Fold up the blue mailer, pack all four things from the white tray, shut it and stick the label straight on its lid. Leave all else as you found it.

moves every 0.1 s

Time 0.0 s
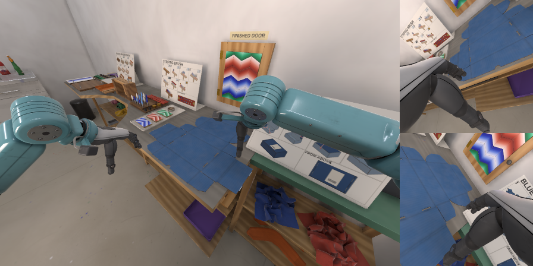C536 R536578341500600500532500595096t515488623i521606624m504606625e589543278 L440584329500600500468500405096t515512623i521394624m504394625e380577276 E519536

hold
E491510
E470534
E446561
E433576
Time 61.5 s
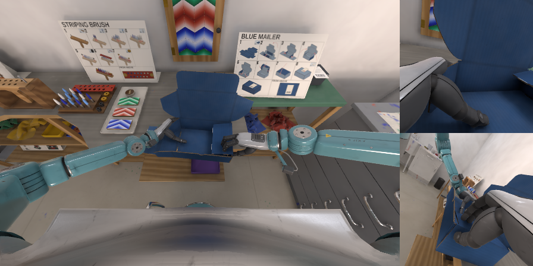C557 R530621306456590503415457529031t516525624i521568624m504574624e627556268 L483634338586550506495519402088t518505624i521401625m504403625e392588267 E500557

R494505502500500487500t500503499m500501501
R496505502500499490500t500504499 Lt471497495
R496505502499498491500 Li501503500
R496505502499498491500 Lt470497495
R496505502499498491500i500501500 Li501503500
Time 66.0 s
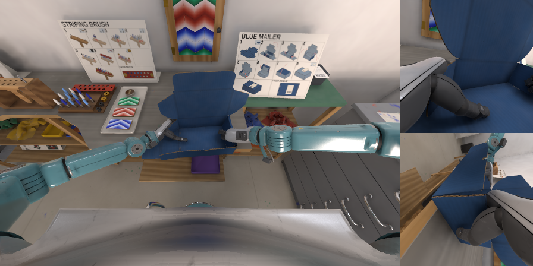C557 R534633331495580560400492504016t516535623i522565624m504566624e619559281 L483635337585551507495522402078t525495626i521402625m504404625e392588266 E500557

hold
hold
hold
hold
hold
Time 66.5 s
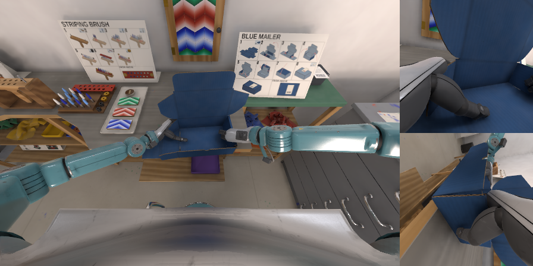C557 R534633331496580560400492504015t516535622i521564624m504565623e619559280 L483635337586551507495522402078t525495626i521402625m504404625e392588267 E500557

hold
hold
R501502500
R501501500
Rt503522491i499481494m500492498
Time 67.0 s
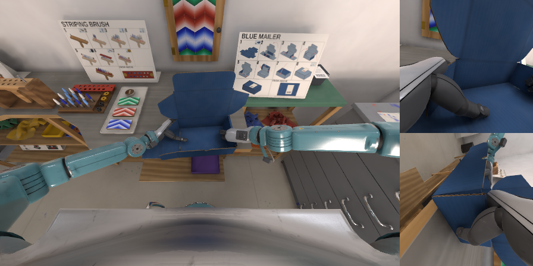C557 R534632331496580560400492504013t516536622i522563624m504565623e619559281 L483635337586551507495522402078t525495626i521402625m504404625e392588266 E500557

hold
hold
Rt502523490m500493498
hold
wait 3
R498501500
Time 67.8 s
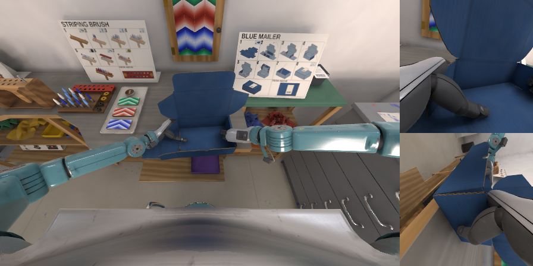C557 R535633331496580560400492504005t516539622i522557623m504560623e619559280 L483635337585551507495522402078t525495626i521402625m504404625e392588266 E500557

R498502500
hold
hold
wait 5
R498504500t503518493i498490496
R498507500t503516494i499491497m501496499
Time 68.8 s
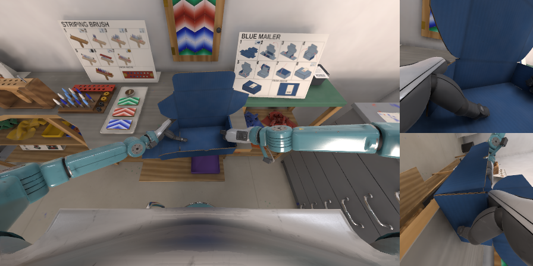C557 R535633331496580560400492504005t515539622i521557623m504560623e618559281 L483635337585551507495522402078t525495626i521402625m504404625e392588267 E500557

R498510500t503514495i499492497m501497499
R499512500t503513496i500493498
R499514500t503513496m500499500
R499513500t504512496i500494498
R499512500
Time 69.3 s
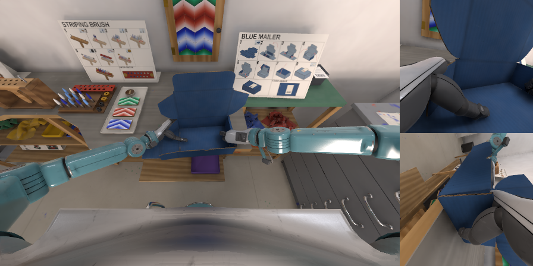C557 R534635331496580560400492504005t512538622i521556623m504560623e618561280 L483636338586551507495522402078t525495626i521401625m504404625e392588267 E500557

Rt505512496i500495498
R500511501
hold
hold
Rt503506498i500498499 Lt495504499
Rt500499500i500499500m500499500 Lt500499500
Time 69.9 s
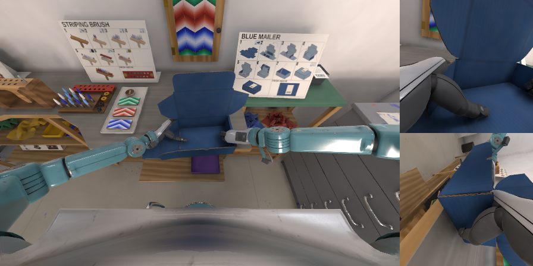C557 R534635331496580560400492504006t511537622i521556623m504560623e618561281 L483636337585551507495522402078t525495626i521401625m504404625e392588267 E500557

Ri500501500m500501500 Lt500501500i500499500m500499500
Rt500499500i500503500m500502500 Lt499503501i500498500m500498500
Rt501499500i500504501m500504500 Lt498505500i500497500m500497500
Rt501498500i500505501m500504500
Rt502489501i501515503m500510501 Lt497505500
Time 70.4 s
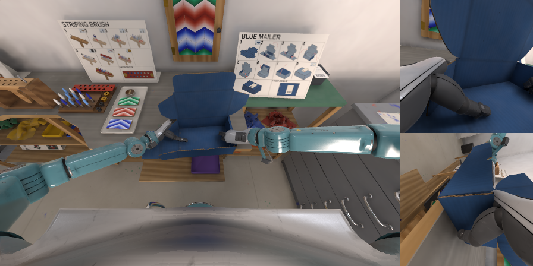C557 R534636331495581559400492504011t511534623i520555622m504563623e618561281 L483636337585552507495522403082t527495626i521397625m504401625e392588267 E500557

Rt504480501i501524503m500515502 Lt496505500
Ri501529503m500514502 Lt496505500i500502501
Rt502489501i501531501 Lt495505499
Ri502526500 Li500503501
Lt494505499
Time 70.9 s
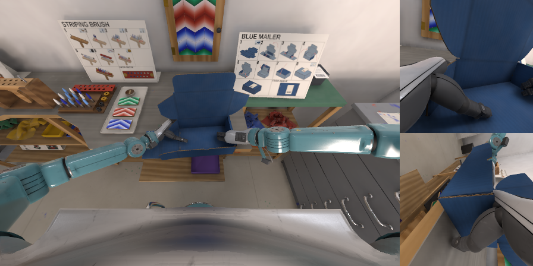C557 R534636331495581559400492504056t514515624i522592624m504579625e618561281 L483636337585552508495522403084t527498626i521396625m504401625e393588267 E500557

Ri500497501 Li500504501
Rt502499500i499487501 Lt493505500i500504501
Ri499486501
Ri500488500e502516490 Lt492505500
Rt503500501i501490500e503522485
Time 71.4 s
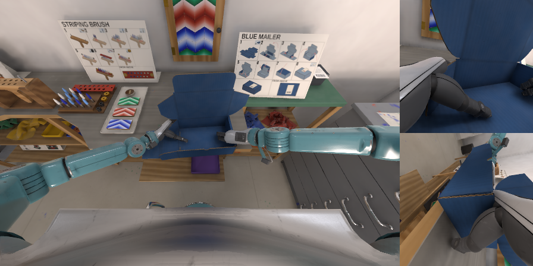C557 R534636331495581559400491503053t514513624i520583625m504579625e618562280 L483636337585551508495522403083t527498627i521399625m504401625e393588267 E500557

Ri501491500e502523484 Lt492506499
Ri501491500e502523484 Lt491506499
Rt503501500e501523484 Li500501501
Rt503502500e500522484 Lt491506498
Rt504502500i501493500e499522483 Lt490506498
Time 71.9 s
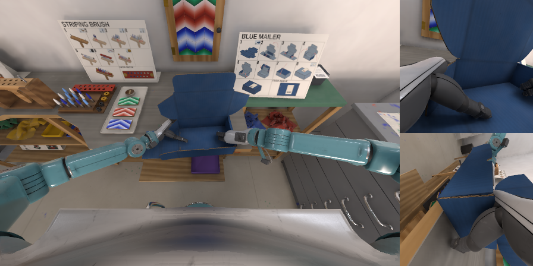C557 R533635331495580560400491503052t514513625i520580625m504579625e619571273 L483636337586551508496522403085t526498627i521397625m504401625e393588267 E500557

Rt504503500i501493500e498522483
Re497523483
R504507501t504503500e497519485 Li500504501
R504501501t504503500e499509491
R503493501t503503500e502500497 Lt490504500
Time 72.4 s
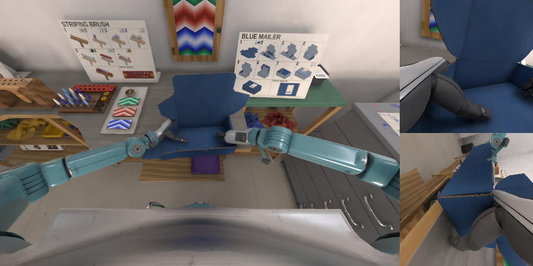C557 R534635331496580559400492504047t517515625i521575625m504579625e619578266 L483636337586551507495522402085t526500625i521399626m504401625e392588267 E500557

R502483501i501496500e504494500 Lt490503500
R500475501t498499500i500503500
R500473501i500505500 Lt489503499i500501500
R500473501i499506500
R500473500t499499500
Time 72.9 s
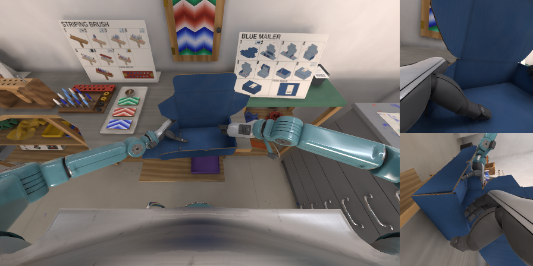C557 R534621331496580560400492504049t516515625i521578625m504579625e621573267 L483636337586551507495521402084t526499626i521400626m504401625e392588267 E500557

R498475501498499500500t499499500 Lt489502500i500499500
R494478502494498499500
R487483503488496498500 Lt489502500
R476491504479494496500 Lt488502499
R470498504473492495500
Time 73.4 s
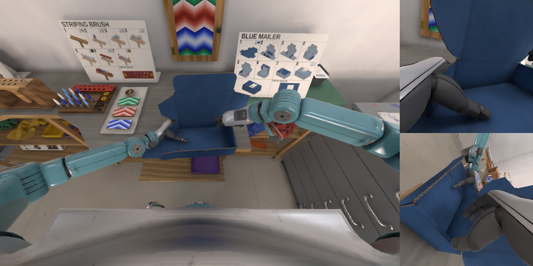C557 R527613332496592540400497498050t515514625i521579625m504579625e617568278 L483636337586551507495521402085t526499626i521398625m504401625e392588267 E500557

R471506504475492495500
R477517502482494496500 Li501501500
R484530500491497498500
R490537499
R494538499 Lt487501500
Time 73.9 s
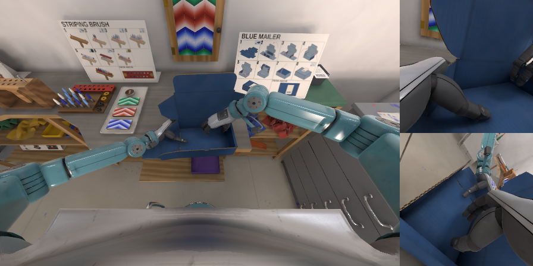C557 R517627331499598518400501491050t515514625i521579625m504579625e602572290 L483636337586551506495521402085t526499626i521399625m504401625e392588267 E500557

R496533500
R498524500
R499515500 L504500498502500499500e500496505
R500509500 L504494498503496499500e497484516
R501509500 L499493501502492501500e495478518
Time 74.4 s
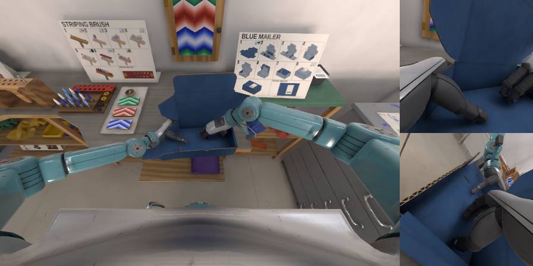C557 R516635331498598519400500491049t515514625i521577625m504579625e600577289 L484634337586550508497522402086t520500626i521398625m504401625e392585270 E500557

R502512501 L496493503501489502500e495485511
R502513501i501503501 L490492502501490502500t498499500
L482491502500492501500t503502500i499501500m500499500
Ri501504501 L473491503500494500500t505503499
Rt500501500 L467493502t503505499
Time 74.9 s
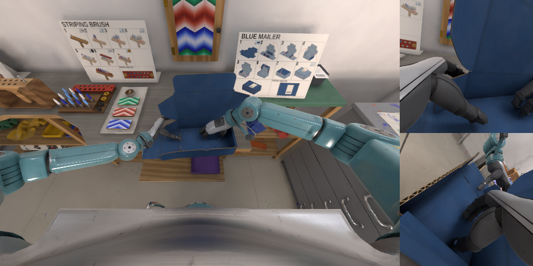C557 R515635332497598519400499491050t515513624i521577625m504579625e599577289 L474629338583552522512522403087t517502626i521399625m504400625e386578271 E500557

R503513500i500505501 L461495501t500504499
Ri500506501 L456497502t498504499
Rt499502500 L453499502
Ri501507501 L451500502e485481486
L462500502
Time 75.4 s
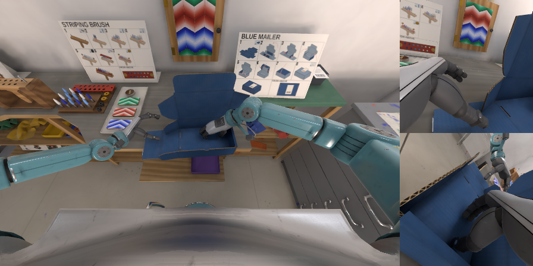C557 R516635332497598519400499491049t515514624i521577625m504579625e599577289 L450628339582552523513522403092t516507624i521399625m504400625e377570260 E500557

Ri501508501 L482500502
hold
hold
Ri501509501
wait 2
Ri501509501 L500501503
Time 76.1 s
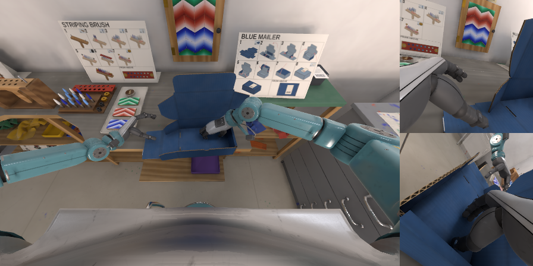C557 R516635332497598519400499491049t515514624i521578625m504579625e599577289 L448628339583552523512522403092t516507624i521399625m504400625e375568260 E500557

Ri501510501
hold
hold
Ri501511501 L504486488494501499500t499494500i500506500m500506500
L508472474487502499500t499489500i500512500m500511500
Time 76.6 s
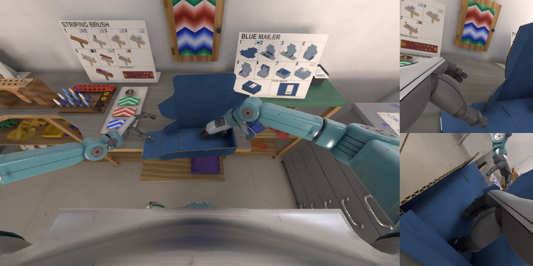C557 R516635331497598519400499491049t515515624i521578625m504579625e599577289 L449626337583552520512519403090t516505624i521401625m504401625e374567258 E500557

L512468470486503499500t500488500i501512500m500512500e485470485
L516472477490503499500t500498500i500502500m500501500e491471498
L518476484492502499500t500488500i500508500m500505500e496475505
Rt499500500i500512501 L523477488494501499500t500497500i500503500m500503500e499479510
L531476493497501499500t500489500i500508500m500505500e504481521
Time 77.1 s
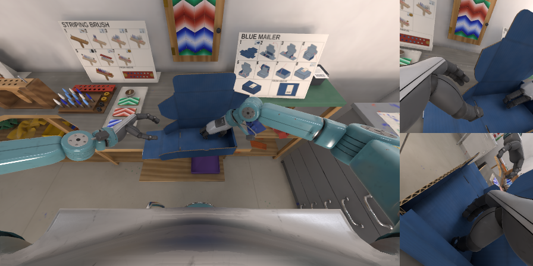C557 R516635332497598519400498491049t515515624i521578626m504579625e600577289 L460609324585553508509501400062t515491625i521415625m504413625e370553257 E500557

L531481503t500502500i500499500
Ri501512500 L520490517
Rt500499500 L509498526
Ri501513500 L503500528
R501513500 L501500527m501499500
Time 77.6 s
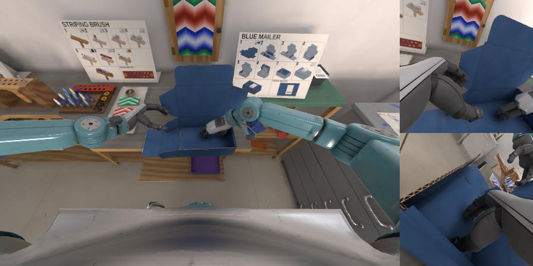C557 R516635332497598519400498491050t515515624i520580625m504579625e600577289 L467605333585553507509500400063t515492625i521414625m503415625e375549269 E500557

L501500527m501498500e509495517
R502513498499500498500t499498500i503511500 L501499522
Ri503509500 L501499513
Ri503507500 L496502503m502497500
Rt499497501i504506500 L486509494501500497500e492515482
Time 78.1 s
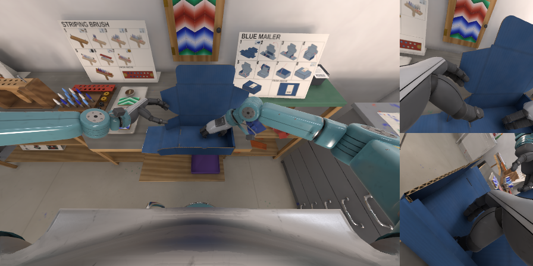C557 R516635332497598519400498492050t515516624i519584625m504579625e600577289 L465606339585552507508500400063t515492625i521414625m504414625e377548273 E500557

Rt499496501i504505500 L477517489501500495500m502497500e487526469
Ri504503500 L476518488501500496500m500499500e489527468
Rt500495500i504502500 L482514491500500497500m499501500e493521474
Rt500496500i504501500 L488510494500500497500e496517479
L489510495e498514483
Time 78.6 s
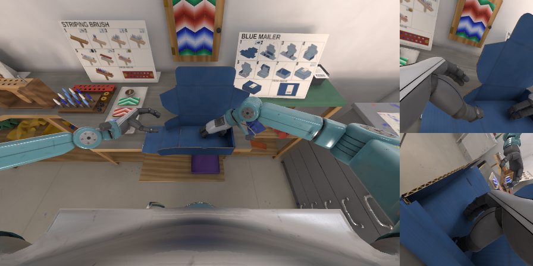C557 R516635332497598520400499492052t515515624i521584625m504579625e599577289 L456613333588546508508500400064t515492625i521414625m504413625e372560259 E500557

Rt500499501i501501501 L488510496500500499500e498503492
Rt500505500i500497501m500499500 L488509495500500498500
Rt501508499i500495500m500498499 L490507495
Rt501508499 L494505497500500498500
Rm500499500 L498503499
